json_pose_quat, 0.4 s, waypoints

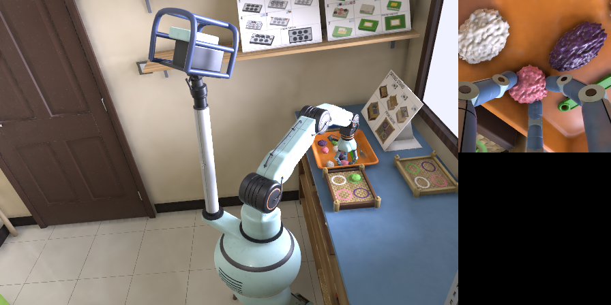R 649 -6 19, 1 0 -100, 87 -49 1, 34, tips 0 -32 147, 18 12 147, -18 11 147. Base. Camera -710 -619 1181, 55 60 -58, 66 -74 -14
{"arm": {"position": [0.649, -0.006, 0.019], "rotation": [0.002, 0.862, 0.507, 0.003], "gripper": 0.034, "thumb": [0.000, -0.032, 0.147], "index": [0.018, 0.012, 0.147], "middle": [-0.018, 0.011, 0.147]}, "base": [0.000, 0.000, 0.000]}

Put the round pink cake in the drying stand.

{"arm": {"position": [0.649, -0.007, 0.023], "rotation": [0.002, 0.862, 0.506, 0.003], "gripper": 0.015, "thumb": [0.000, -0.027, 0.146], "index": [0.011, 0.006, 0.145], "middle": [-0.011, 0.006, 0.144]}}
